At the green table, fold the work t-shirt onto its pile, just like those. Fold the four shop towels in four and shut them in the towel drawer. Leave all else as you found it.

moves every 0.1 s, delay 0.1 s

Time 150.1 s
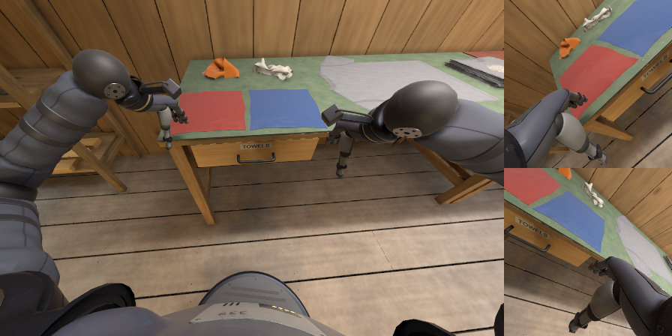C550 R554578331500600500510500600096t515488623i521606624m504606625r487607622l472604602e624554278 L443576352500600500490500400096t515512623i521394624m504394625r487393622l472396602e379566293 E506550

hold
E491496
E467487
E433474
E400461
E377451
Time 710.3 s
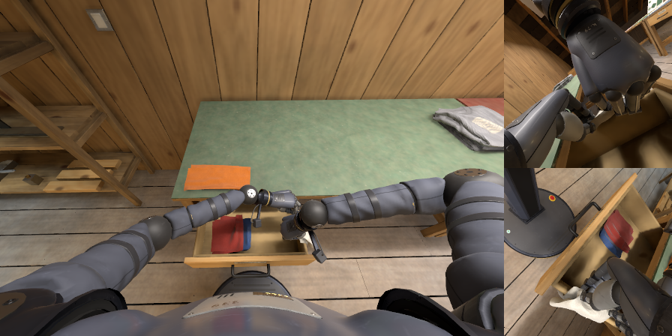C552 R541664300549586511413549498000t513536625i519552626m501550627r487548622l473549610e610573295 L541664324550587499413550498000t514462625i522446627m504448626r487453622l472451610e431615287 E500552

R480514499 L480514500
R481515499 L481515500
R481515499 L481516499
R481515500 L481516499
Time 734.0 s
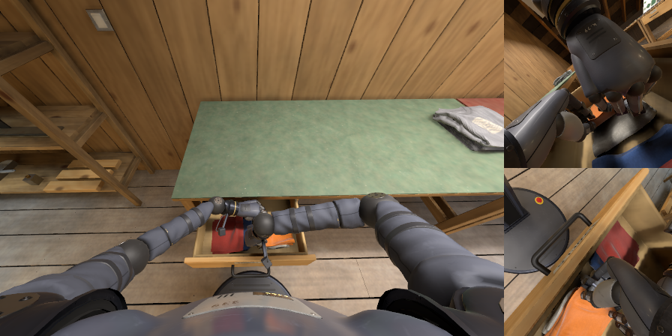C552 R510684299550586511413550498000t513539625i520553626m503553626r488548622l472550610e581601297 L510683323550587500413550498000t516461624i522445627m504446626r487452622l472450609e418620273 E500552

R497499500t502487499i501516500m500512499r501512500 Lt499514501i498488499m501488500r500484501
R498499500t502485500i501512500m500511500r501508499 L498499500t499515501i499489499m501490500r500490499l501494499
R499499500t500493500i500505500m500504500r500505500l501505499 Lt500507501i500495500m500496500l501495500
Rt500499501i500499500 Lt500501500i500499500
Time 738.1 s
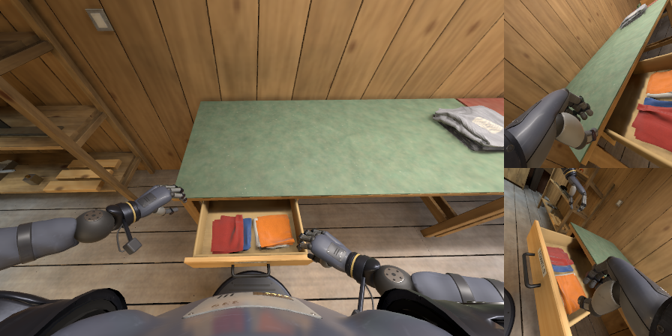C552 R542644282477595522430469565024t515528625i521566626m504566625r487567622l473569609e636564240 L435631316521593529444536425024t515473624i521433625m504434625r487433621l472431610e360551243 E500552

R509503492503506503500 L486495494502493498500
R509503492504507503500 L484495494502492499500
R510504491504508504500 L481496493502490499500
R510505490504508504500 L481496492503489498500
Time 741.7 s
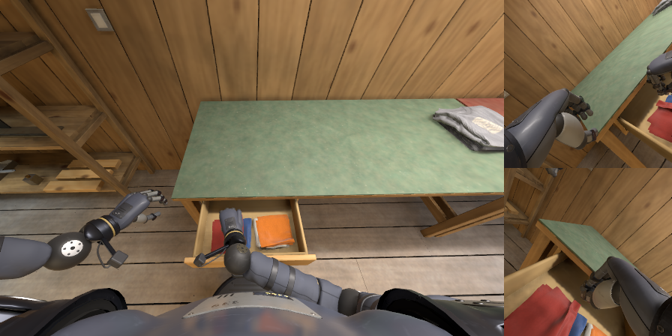C552 R474660314491593534475464590000t514540624i521549625m504550625r487551622l473553609e561631246 L423628312517591539463542417024t515473624i521433625m504434625r487433621l472431610e361534246 E500552

R485528517
R488528517
R490530518
R492530519
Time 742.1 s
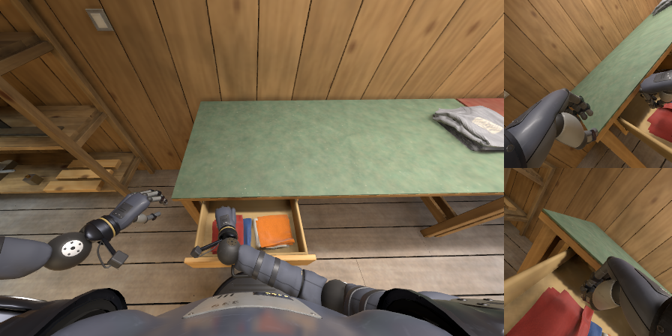C552 R468672321492593535476465590000t514540624i521549625m504550625r487551622l473553609e554631251 L423628312517591539463542417024t515473624i521433625m504434625r487433621l472431610e361534246 E500552

R494529518e487497514
R496526516e491496519
R497523513i501501500e494495521
R499517510e495495517
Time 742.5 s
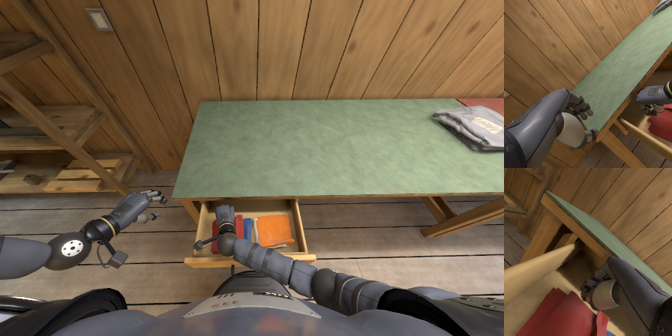C552 R465684328492593535476464590000t514540624i521549625m504550625r487551622l473553609e548629257 L423628312517591539463542417024t515473624i521433625m504434625r487433621l472431610e361534246 E500552

R500511506e497496511
R500505503i500502500e498498506
Re500500502
Rt500503499
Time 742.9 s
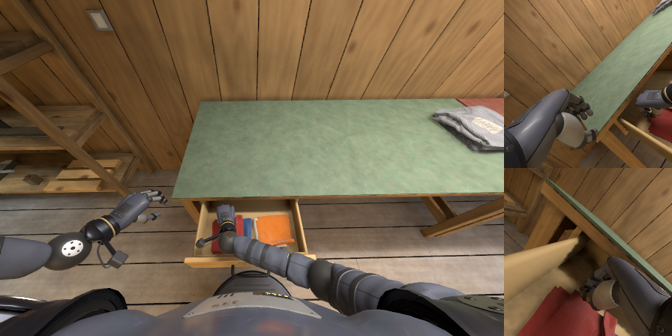C552 R465688331491593535477464590000t514540624i522549625m504550625r487551622l473553609e547628262 L423628312517591539463542417024t515473624i521433625m504434625r487433621l472431610e361534246 E500552

R501500500500501500500
hold
hold
R500502500e500499504
R500505500e500498506
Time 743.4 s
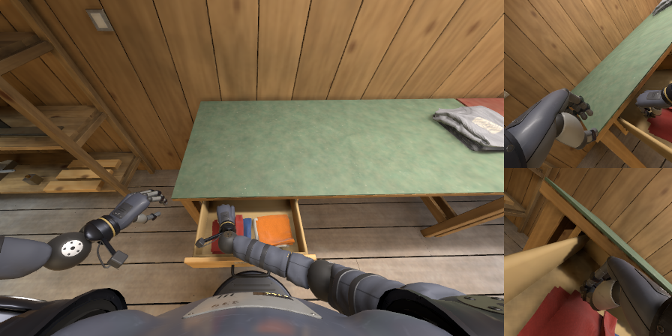C552 R465688331492593535477464591000t514540624i521549625m504550625r487551622l473553609e546628262 L423628312517591539463542417024t515473624i521433625m504434625r487433621l472431610e361534246 E500552

R500506500e500498507
R500506500e500498507
R500506500t501504499i500500499m500499500r500496500l499497500e499497507
R500506500t502516494i499493497m501496499l499496500e499497506
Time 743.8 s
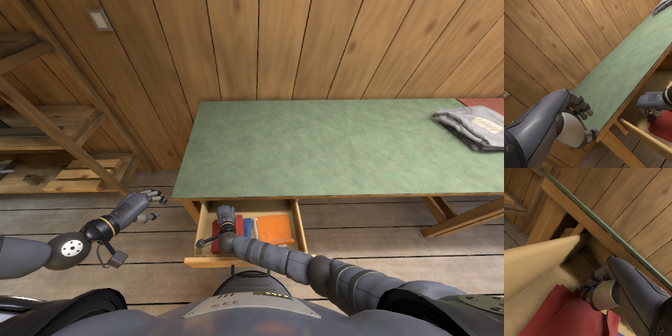C552 R465690331492593535477464591000t514540624i521549625m504550625r487551622l473553609e546627265 L423628312517591539463542417024t515473624i521433625m504434625r487433621l472431610e361534246 E500552

Rt504527488i498487494m501493497l500497500
Rt506532484i498484492m501492496
hold
hold
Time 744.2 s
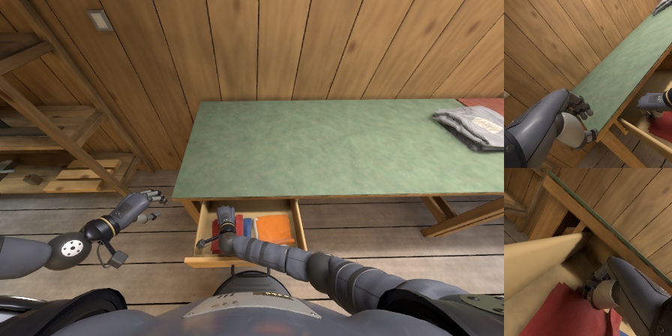C551 R465692331492593535477464591000t512544623i521547624m504550625r487547622l473549609e546626267 L423628312517591539463542417024t515473624i521433625m504434625r487433621l472431610e361534246 E500552

Ri498482491
hold
Re502497508
Re503494516
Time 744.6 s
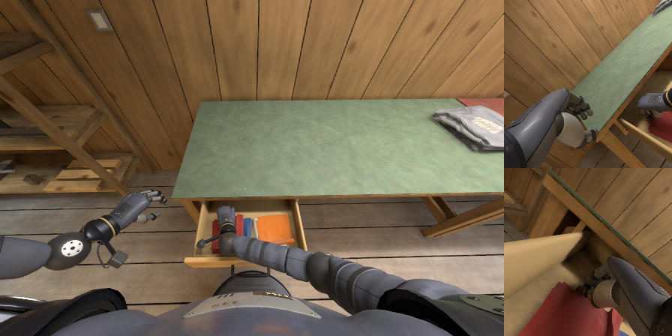C551 R465692331492593535477464591000t513546622i522549625m504551626r487547622l473549609e546626267 L423628312517591539463542417024t515473624i521433625m504434625r487433621l472431610e361534246 E500552

Re503492520
Re501491520
R499500500e500492517
R498500500e498495509
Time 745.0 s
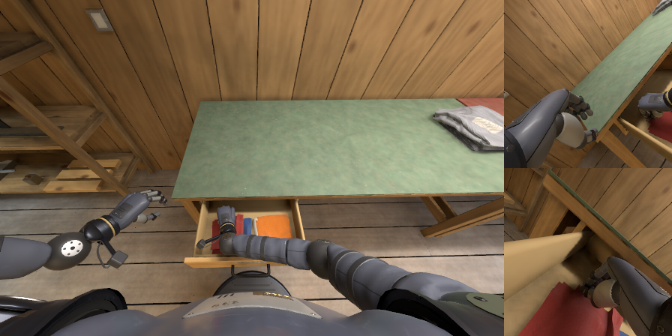C552 R465692331492593535477464591000t513547622i522548625m504551626r487547622l473549609e547623275 L423628312517591539463542417024t515473624i521433625m504434625r487433621l472431610e361534246 E500552

R496500500i497483492
R494500499
R493500499
R493500499
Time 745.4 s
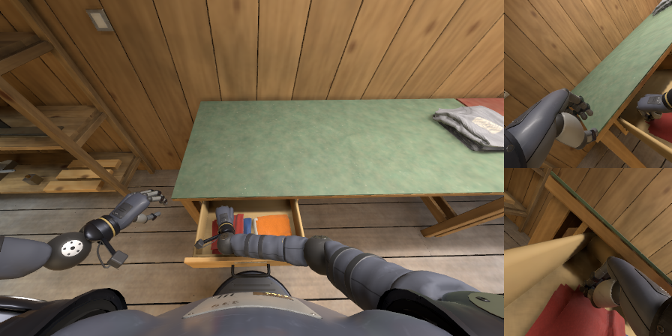C552 R463692331492593535477464591000t513547622i522547625m504551626r487547622l473549609e545622276 L423628312517591539463542417024t515473624i521433625m504434625r487433621l472431610e361534246 E500552

R492500499
R492500499
R493500499
R493500499e493497503
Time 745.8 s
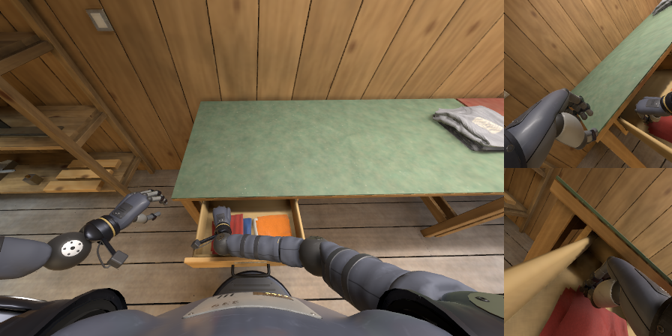C552 R460692331492593535477464591000t513547622i522547625m504551626r487547622l473549609e542622275 L423628312517591539463542417024t515473624i521433625m504434625r487433621l472431610e361534246 E500552

R494500499e493495505
R494500500e493495505
R495500500e494496505
R496500500e496496505
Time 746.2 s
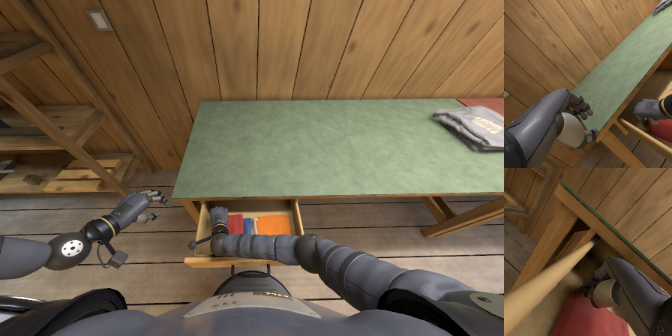C552 R457692330492593535477464591000t513547622i522547625m504551626r487547622l473549609e538620277 L423628312517591539463542417024t515473624i521433625m504434625r487433621l472431610e361534246 E500552

Re497497504
hold
hold
R500490498e507503498
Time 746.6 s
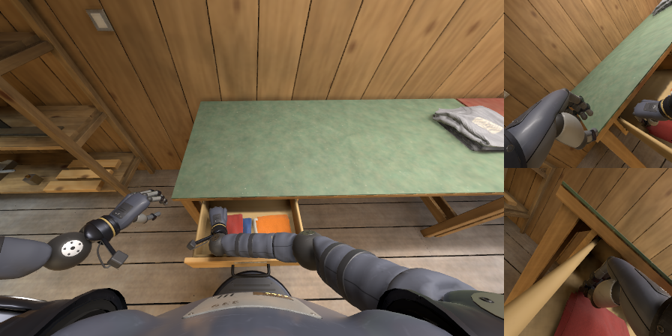C552 R456692330492593535477464591000t513547622i522547625m504551626r487547622l473549609e537619278 L423628312517591539463542417024t515473624i521433625m504434625r487433621l472431610e361534246 E500552

R501480496e514505496 L500500499
R504471490i497484492 L500500497
R507467484 L500500496
R510466480 L499501494
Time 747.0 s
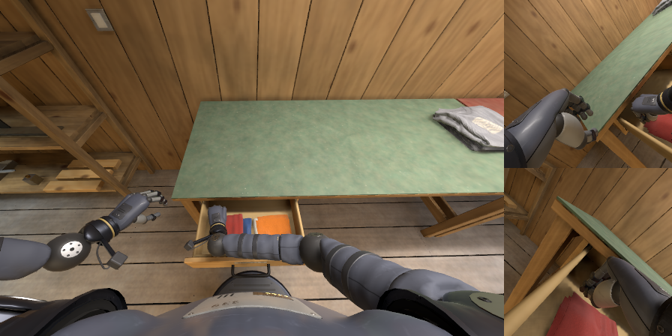C552 R457683327492593535477464591000t512547622i522547625m504551626r487547622l473549609e542621277 L423628311517591539463542417024t515473624i521433625m504434625r487433621l472431610e362534246 E500552

R512467479t505520491i498489495m500492496r500504500l500504500 L499501493
R515467480500499500500e524501502 L500503491
R517469484e524499504 L501504489
R512481491t504510496i499494497m501495497 L501503492
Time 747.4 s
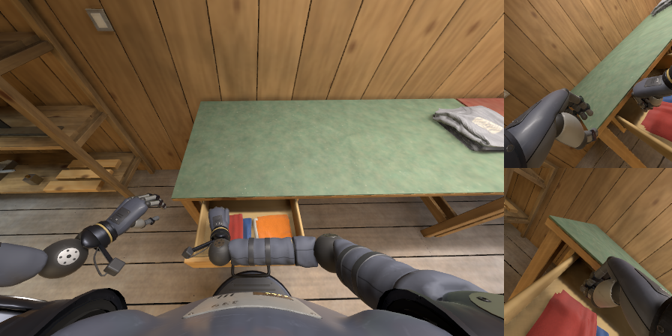C551 R463668319491593535477464590000t512547622i521549625m503551626r487550622l473553609e553622277 L422629308517591539463542417024t515473624i521433625m504434625r487433621l472431610e362533246 E500552

Rt503504498i500497498m500497498
R500500500t503500499i501499499m500498499
Rt502499500i501499500m500499500
Ri500499500
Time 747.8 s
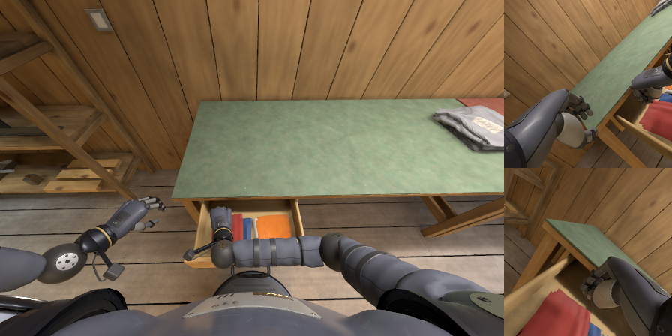C552 R465665317491593535477464590000t513545622i522550625m503551626r487551622l473553609e556622278 L422629306517591539463542417024t515473624i521433625m504434625r487433621l472431610e362533246 E500552

hold
R506493497500499500500t501498500i501501500m500501499r500502500l499502501 L501501496501501500500t500495500i500504500m500505500r500504500l500506500
R516481492501498500500t501488501i501511502m499511501r500511501l499508501 L502504489
R525473489501497500500t501478501i502520501m499516500r500516501l499516501 L503507482501502499500i500505500m500505500r500504500l500506500
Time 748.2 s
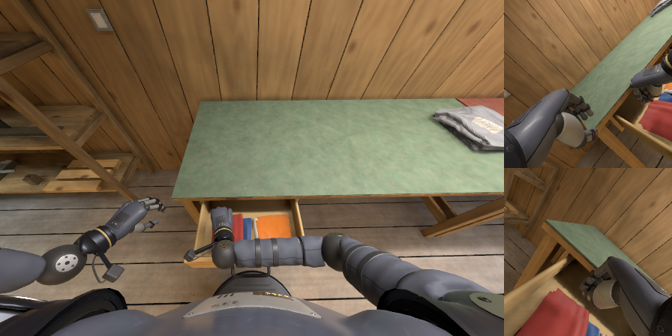C552 R466663316491593535476464590000t513543623i523551626m503552626r487552622l472554610e557622278 L423630305517590539463543418020t515471624i521435625m504436625r487435621l472434610e362533246 E500552

R530472489501497501500t501477501i500525501m500517500r500519500l500516500e534493504 L504509478502502499500t500496500i500505500m500505500r500504500l500506500
R533475493501497501500i499515499m501512499r500512499l501515499e537490505 L504510477502502499500t500496500i500505500m500505500r500504500l500506500
R535478497501496500500i498507499m501509499r500509499e539488504 L505511477502502499500t500496500i500505500m500505500r500504500l500506500
R537481501501496500500l500506499e542485502 L507513476t500496500i500505500m500505500r500504500l500506500
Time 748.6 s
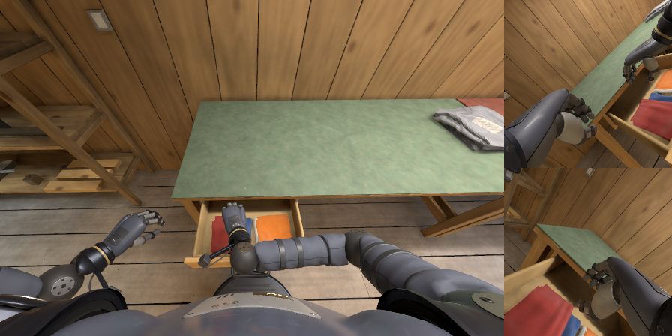C552 R481651313488593536471462588039t514519624i523575626m504572625r487572622l473574609e575618279 L424634295520589541461546420008t515465624i521442625m504443625r487441621l472442610e361537245 E500552

R539484503501497500500e544482500 L510514475501502499500t500496500i500505500m500505500r500504500
R540487505501497500500t501500500i499499499e545479499 L513514475502502499500t500496500i500505500m500505500r500504500
R540488506501497500500 L515514475502502499500t500496500i500505500m500504500r501505500
R540490507501497500500 L516514476502502499500t500496500r501505500
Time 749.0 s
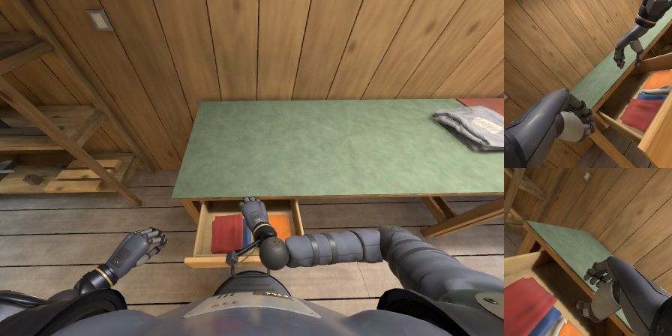C552 R496645314486592536467461586041t515519624i521574625m504575625r487575622l472577609e589612279 L429640286522588543460548422000t515461624i521447626m504448625r487445621l472447610e360544243 E500552

R540491508501497501500 L517515477502502499500t500496499i500503499m500501499
R541492508500497501500e543468489 L518516480502501499500t501485494i499509496m500504498r500502500
R541493508500497500500e541465488 L519518482502501499500t502483493i499510496m500504498
R541495508501498500500e537466484 L519518485503501498500t501492497i500506498m500502499
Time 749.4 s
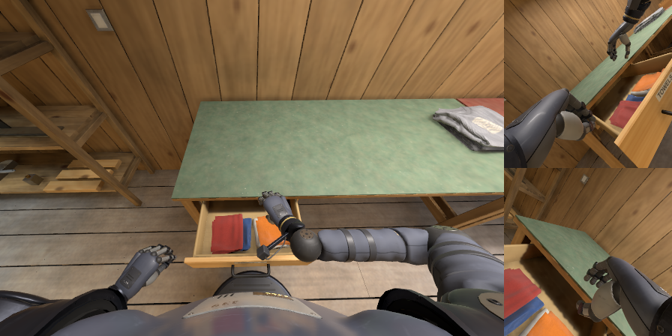C552 R513641317484592537464460584040t515519624i521574625m504575625r487575622l472577609e608600275 L436646277524586545459551425000t515457624i521449625m504450625r488449621l472447610e360557238 E500552

R541496508501498500500e534466480 L520519487503500498500t501498500i500503499m501500500
R541496509e531466479 L522520488503500498500
R541497511501499501500e527466478 L523522489503499498500m500501500
R541498511501499501500 L524523491504499498500t500497499
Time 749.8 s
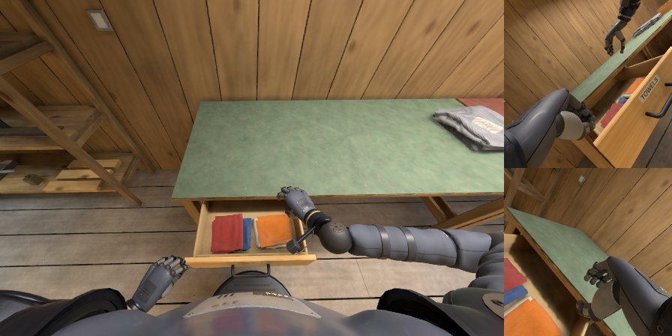C552 R532639322483591538462459583040t515519624i521574625m504575625r487575622l472577609e626582265 L446655271527582550461557428000t515458624i521448626m505450625r488449621l472447610e365576228 E500552

R541498511501498500500 L525524492504499498500
R541498510 L525525493504499498500
R541498509 L524525495504499498500
R541499507 L521526497505498497500e525534485
